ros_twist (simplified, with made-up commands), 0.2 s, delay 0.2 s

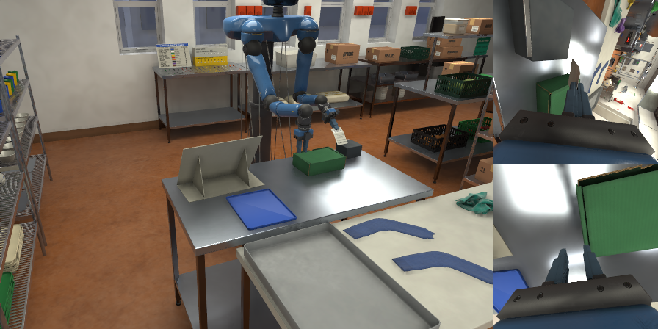R 625 -228 144, 0 0 -100, 10 99 0, 30. L 518 128 175, 81 -10 -58, 57 -7 82, 0. Base. Camera 2049 -1478 927, -77 48 -42, 53 85 2

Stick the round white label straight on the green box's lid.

right_twist: {linear: {x: 0.000, y: 0.000, z: 0.000}, angular: {x: 0.00, y: 0.00, z: 0.00}}
right_gripper: {position: 0.030}
left_twist: {linear: {x: 0.112, y: -0.213, z: -0.001}, angular: {x: 0.00, y: -0.06, z: 0.04}}
left_gripper: {position: 0.000}
cmd_vel: {linear: {x: 0.000, y: 0.000}, angular: {z: 0.00}}
